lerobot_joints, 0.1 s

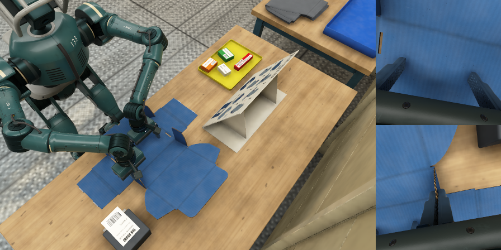R joints 102 19 -108 63 -80 76 -137, 615 -128 861, 17 0 -99, 0 -100 0, 3. L joints 101 12 -113 83 91 -67 72, 528 17 797, 23 0 -97, -1 -100 0, 108. Torso joints 263. Base. Camera 997 -319 1873, -32 41 -85, 76 65 3
{"right_j1.pos": 102.1, "right_j2.pos": 18.7, "right_j3.pos": -108.0, "right_j4.pos": 63.0, "right_j5.pos": -80.0, "right_j6.pos": 75.8, "right_j7.pos": -137.2, "right_grip.pos": 3, "left_j1.pos": 100.9, "left_j2.pos": 11.7, "left_j3.pos": -112.6, "left_j4.pos": 83.3, "left_j5.pos": 90.7, "left_j6.pos": -66.8, "left_j7.pos": 71.5, "left_grip.pos": 98, "t1.pos": 263.1, "forward.pos": 0.0, "left.pos": 0.0, "turn_left.pos": 0.0}

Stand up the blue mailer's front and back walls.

{"right_j1.pos": 102.7, "right_j2.pos": 22.6, "right_j3.pos": -108.1, "right_j4.pos": 72.6, "right_j5.pos": -79.5, "right_j6.pos": 76.6, "right_j7.pos": -133.4, "right_grip.pos": 3, "left_j1.pos": 99.4, "left_j2.pos": 11.5, "left_j3.pos": -113.4, "left_j4.pos": 82.5, "left_j5.pos": 90.0, "left_j6.pos": -65.5, "left_j7.pos": 71.7, "left_grip.pos": 98, "t1.pos": 262.0, "forward.pos": -0.2, "left.pos": 0.2, "turn_left.pos": 0.0}
